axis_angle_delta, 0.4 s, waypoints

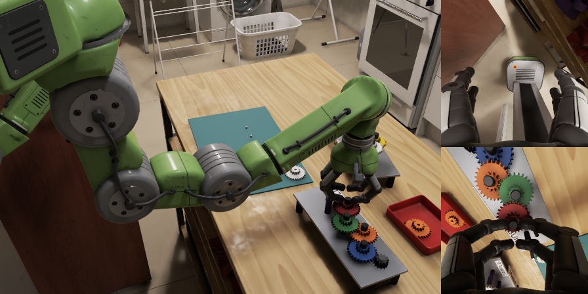R 425 -522 105, 0 0 -100, -30 95 0, 14, tips 18 -16 131, 18 14 130, -18 9 130, -18 -9 130. L 363 138 106, 0 0 -100, 0 -100 0, 126, tips 18 74 147, 18 -74 147, -18 -74 147, -18 74 147. Base. Camera -285 -589 762, 70 37 -61, 44 -90 -4

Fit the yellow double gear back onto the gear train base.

right position: 0.0 0.0 0.1; rotation: -0.95 -0.32 -0.06 0.1; gripper: 2.2; thumb: 0.0 -0.3 -0.1; index: 0.0 0.4 0.0; middle: 0.0 1.0 0.1; ring: 0.0 -1.1 0.0
left position: 0.0 0.0 0.0; rotation: -0.71 -0.70 -0.07 0.1
base: 0.0 0.0 0.0
